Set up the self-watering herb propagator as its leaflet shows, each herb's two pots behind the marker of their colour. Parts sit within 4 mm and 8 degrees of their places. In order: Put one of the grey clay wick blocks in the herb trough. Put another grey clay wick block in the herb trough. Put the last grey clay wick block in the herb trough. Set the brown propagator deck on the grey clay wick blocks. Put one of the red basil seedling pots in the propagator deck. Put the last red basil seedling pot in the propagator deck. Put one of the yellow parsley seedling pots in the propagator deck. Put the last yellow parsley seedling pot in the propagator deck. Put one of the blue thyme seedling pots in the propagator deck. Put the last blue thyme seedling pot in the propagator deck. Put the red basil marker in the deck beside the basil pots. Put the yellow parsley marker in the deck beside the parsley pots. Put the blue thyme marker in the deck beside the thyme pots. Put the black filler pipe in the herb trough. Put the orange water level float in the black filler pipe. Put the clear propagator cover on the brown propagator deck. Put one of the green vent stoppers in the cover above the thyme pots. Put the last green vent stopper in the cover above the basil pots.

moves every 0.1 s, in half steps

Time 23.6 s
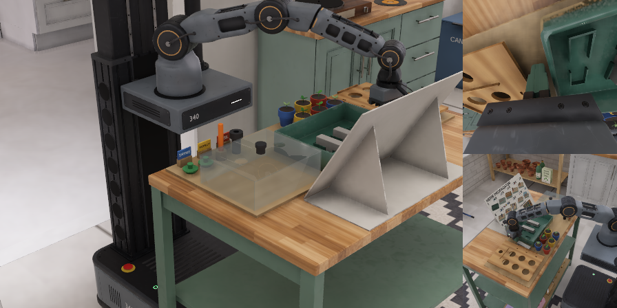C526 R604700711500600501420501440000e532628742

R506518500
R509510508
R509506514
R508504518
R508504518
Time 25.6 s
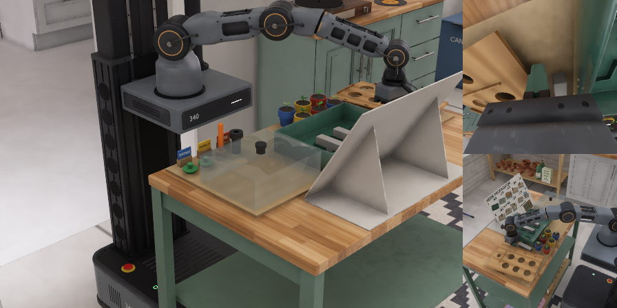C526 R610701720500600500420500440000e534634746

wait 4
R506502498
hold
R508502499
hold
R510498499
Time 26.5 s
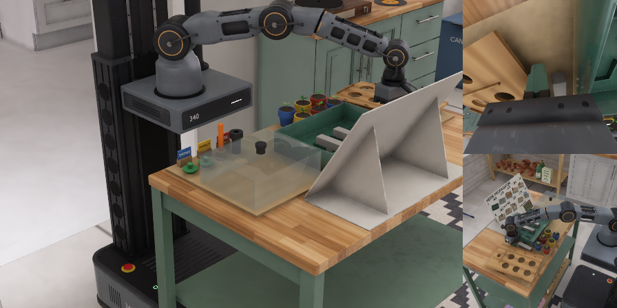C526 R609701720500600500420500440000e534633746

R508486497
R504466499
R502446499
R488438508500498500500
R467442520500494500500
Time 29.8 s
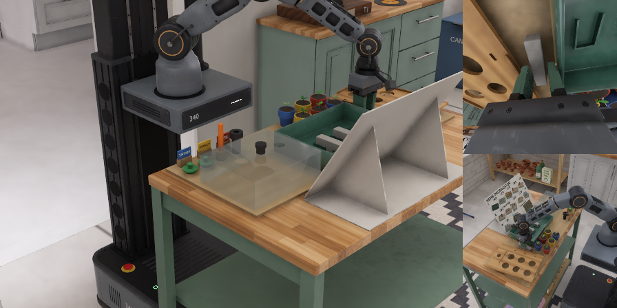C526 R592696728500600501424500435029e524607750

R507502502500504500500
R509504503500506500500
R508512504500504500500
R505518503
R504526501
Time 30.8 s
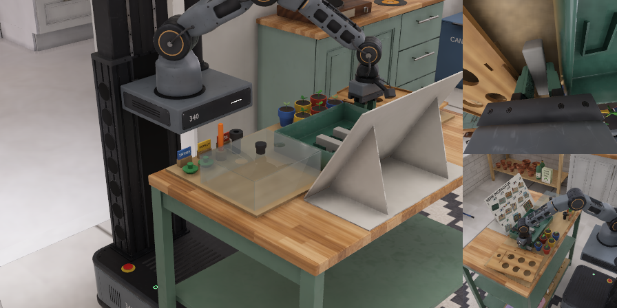C526 R593702729500600501422501437024e526610750

hold
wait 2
R504494501
R504480501
R504456501
R503440501
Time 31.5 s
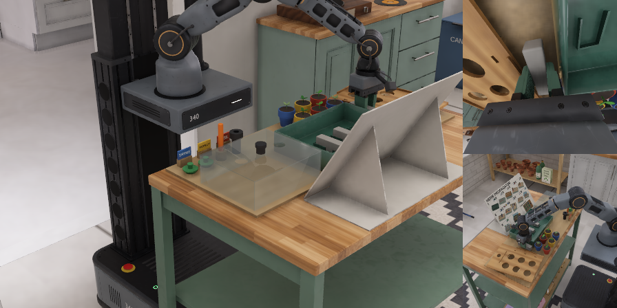C526 R593695729500600501422501437024e525608750

R503434497
R501438491
R501454470
R498472450500498500500
R496494425
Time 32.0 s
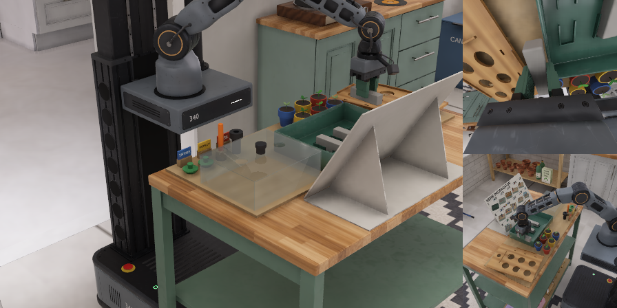C526 R592682721501600501423501436024e520603749

R493510410498496501500
R494530413
R495544430
R499554454500498500500
R502552476
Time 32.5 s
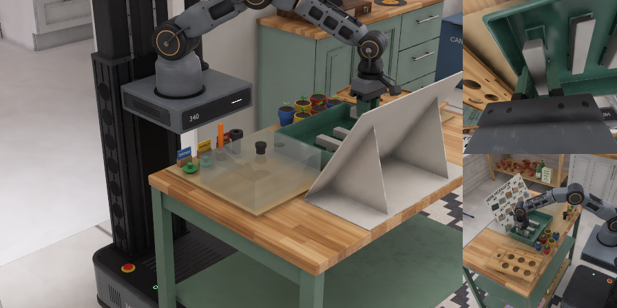C526 R589692703500600501425501434024e522609739

R504542492
R504526499
hold
R503506501
hold
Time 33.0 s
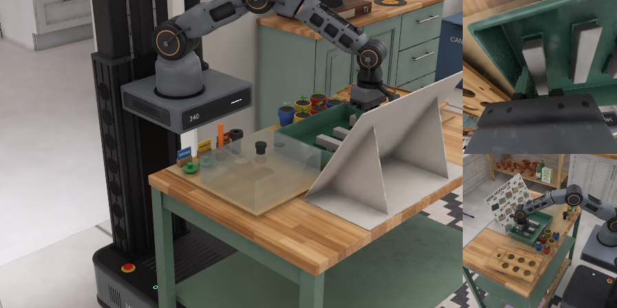C526 R589696702500600500425500434024e523612738

R504502501
hold
hold
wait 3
R504508499500496500500
R504512499500494500500
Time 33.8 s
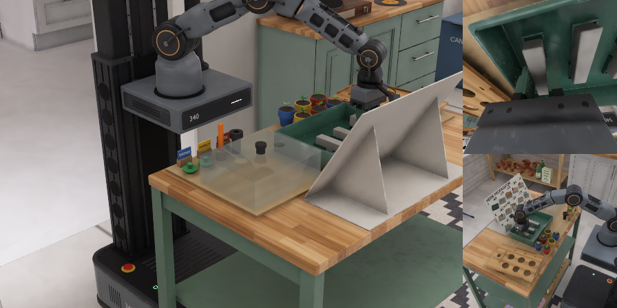C526 R589696702500600500425501433024e523612738

R504510499500496500500
hold
R503506501
R504510501
R504514501
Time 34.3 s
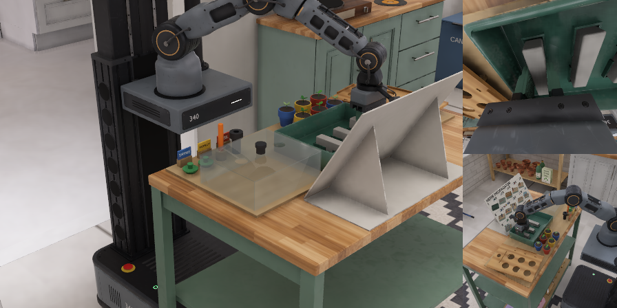C526 R589698702501600500427501432024e523613738

R504516501
R502514499
R502510499
hold
R504506501
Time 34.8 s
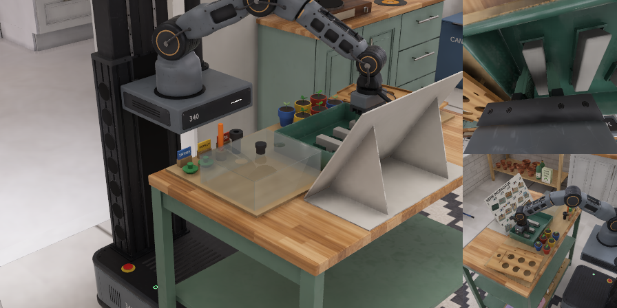C526 R589700702501600500426501432024e524614737

hold
hold
R504504501500500500511
hold
hold
hold
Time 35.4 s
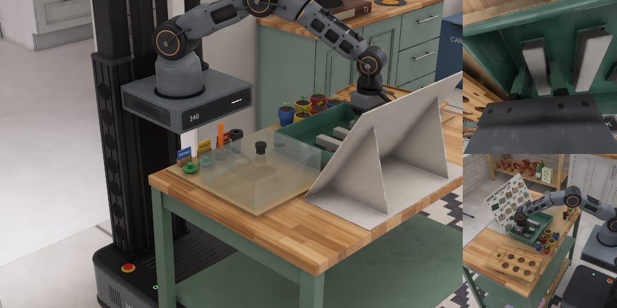C526 R589700702500600501427501432035e524614737

hold
hold
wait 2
R504492501
R504478501
R503456501
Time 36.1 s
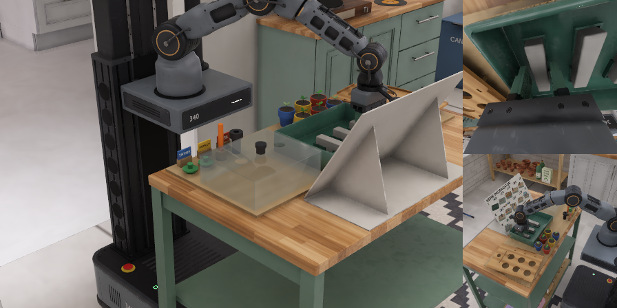C526 R589697702500600501427501432035e524613738

R503442501
R506442506500494500500
R510454511500486500529
R514472523501476502500
R519488532501468502500
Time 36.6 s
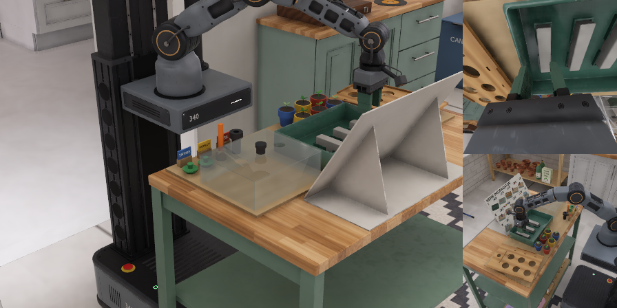C526 R591684706500600501436501423035e521608740

R523500537500464500500
R523504537500462500500
R521508537500460500500
R521510537500462500500
R522512539500462500500
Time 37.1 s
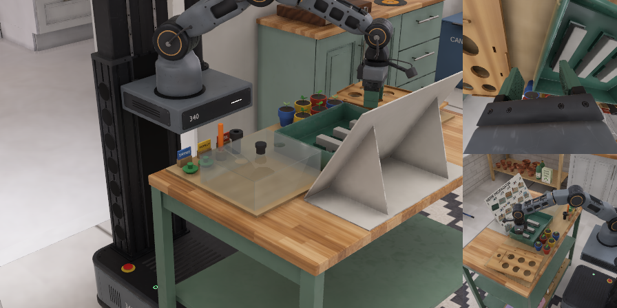C526 R596685716500600501467501406064e524609745

R523512537500462500500
R523512537500462500500
R523514537500462500500
R523514537500462500500
R523516537501462502500
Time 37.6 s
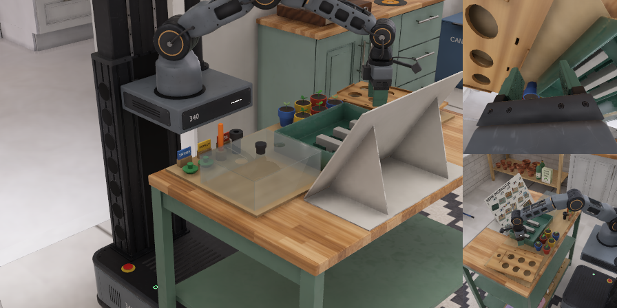C526 R601688726500600500502500400064e527612749

R525514536500462500500
R525516536500462500500
R523514539500462500500
R523514539500462500500
R525514538500462500500
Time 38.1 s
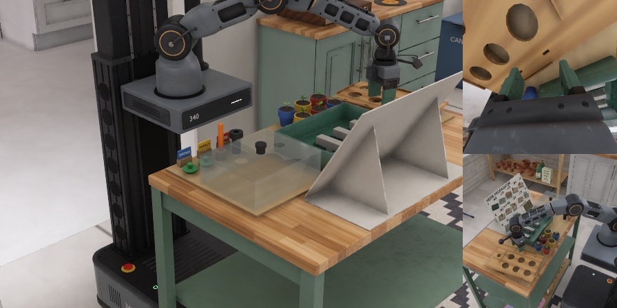C526 R606691736500600500537500407064e530617753

R525516536500462500500
R525516536500462500500
R527514537500462500500
R527514537500462500500
R527516535500462500500
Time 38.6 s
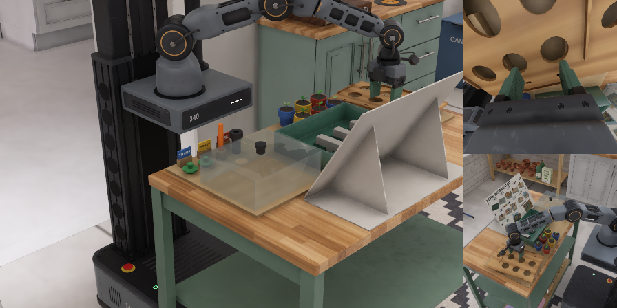C526 R611695746500600500567500426064e534623758

R522514528500470500500
R520510521500480500500
R514504510500490500500
R511504503500496500500
hold
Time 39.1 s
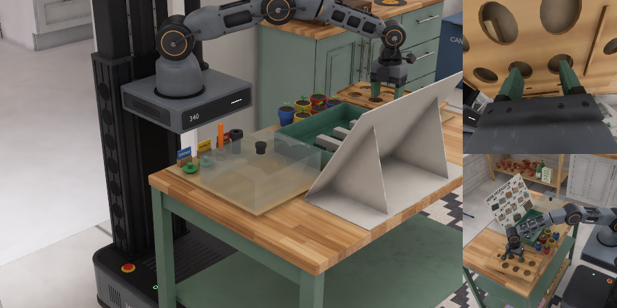C526 R613696749500600500577500436064e535627760

hold
R509502501
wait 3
R508510499
R508518499
R509524501
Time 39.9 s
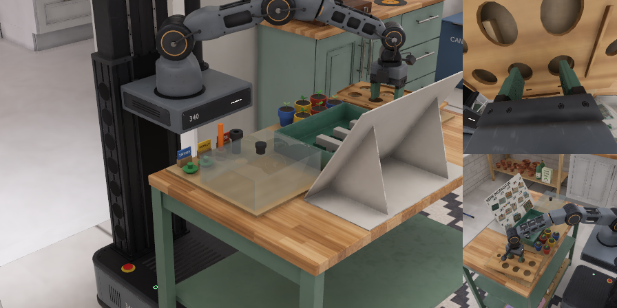C526 R612698749500600500576500435064e535627760

R511522501500500500460
R511518501500500500460
R508514499500500500460
R508510499
R508506499500500500460
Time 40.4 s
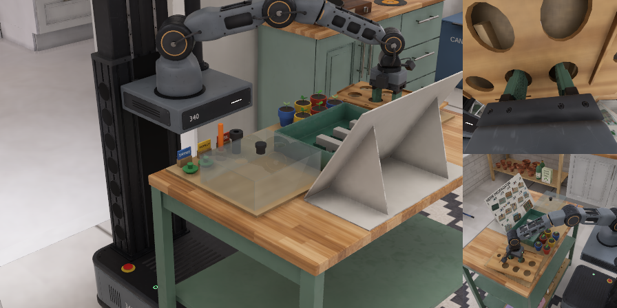C526 R612701749501600500576500435049e536629760

R509504501500500500460
R509504501501500502460
R509504501501500502460
hold
hold
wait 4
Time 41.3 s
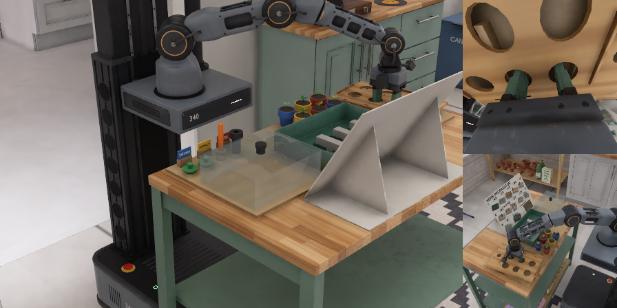C526 R612701749500600500576500435049e536629760

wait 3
R511494501500500500500
R508482499
R505460496500504500500
R499446490500508500500
R488446477500520500500
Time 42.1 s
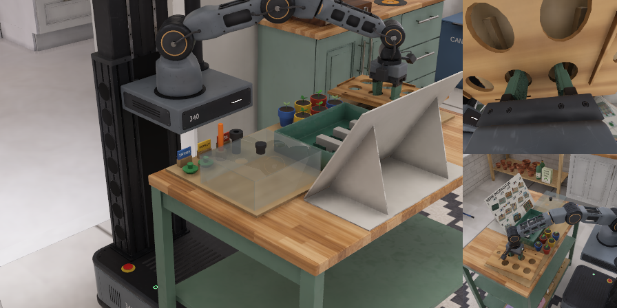C526 R612694748500600500574500433049e534624760

R475454464500530500500
R471466457500536500500
R468476456501536502500
R468484454501536502500
R468486454500536500500
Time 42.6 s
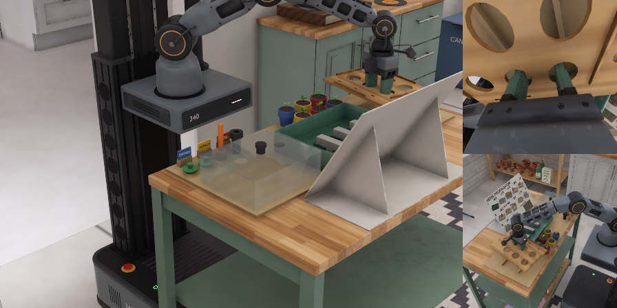C526 R602685737500600500550500413049e527611755

R466490455500538500500
R466494456500538500500
R468496456500536500500
R468498454500536500500
R466500455501536502500
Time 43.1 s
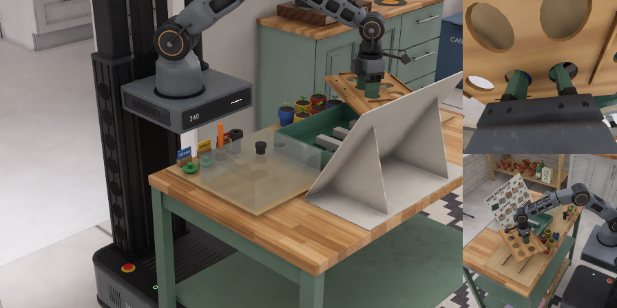C526 R592684725500600500516500401049e521603750

R466498455501538502500
R466500456498538501500
R468500456498536501500
R466500455500536500500
R466500455500538500500
